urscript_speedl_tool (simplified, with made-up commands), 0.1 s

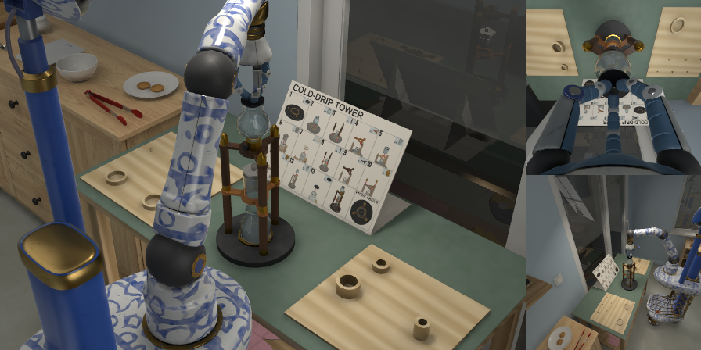R -35 811 1490, -1 100 0, -28 0 96, 10, tips 0 -12 146, 12 7 146, -12 7 146. Base. Camera 1256, -1 57 82, 100 1 0

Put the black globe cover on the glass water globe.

speedl(in_tool([0.003, 0.002, 0.024, 0.00, 0.00, 0.00]), a=5)
rq_move(255)
set_thumb([0.000, 0.000, 0.000])
set_index([0.000, 0.000, 0.000])
set_middle([0.000, 0.000, 0.000])
set_base([0.000, 0.000, 0.00])
